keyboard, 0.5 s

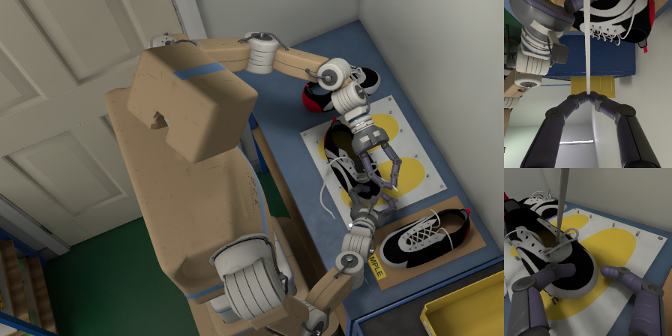R 149 1624 653, 30 45 84, 91 13 -40, 34, tips 0 -25 130, 0 25 131. L 167 1433 596, 39 34 -86, 91 1 41, 0, tips 0 7 146, 0 -4 147. Base. Camera 1660, -11 90 41, 99 12 0

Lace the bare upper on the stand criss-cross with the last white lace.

L> d3 r10 s8 k1 l1
